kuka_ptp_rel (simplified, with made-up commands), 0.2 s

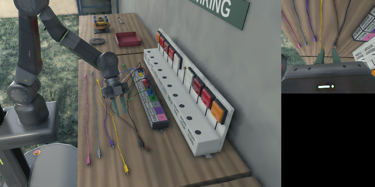R joints 12 27 103 -44 43 -85, 492 -250 903, 13 -52 -85, 97 25 0, 24. Torso joints 343. Base. Camera 407 -982 1520, 19 79 -58, 97 -23 0

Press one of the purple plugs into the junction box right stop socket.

PTP_REL {A1 3.70, A2 1.84, A3 8.75, A4 -24.29, A5 -3.89, A6 22.45}
